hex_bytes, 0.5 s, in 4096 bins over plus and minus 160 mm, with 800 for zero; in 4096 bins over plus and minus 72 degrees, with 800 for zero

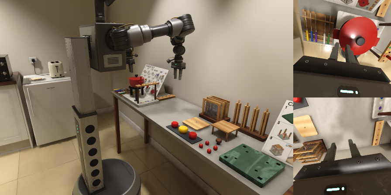R 239 315 1346, 1 100 0, -57 1 82, 40. L -146 327 1676, 9 99 5, 50 0 -86, 21. Base. Camera 587, 0 33 94, 100 0 0

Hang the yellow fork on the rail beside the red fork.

8008047FF800800800A344013639F07F89D97F7CF4800800800
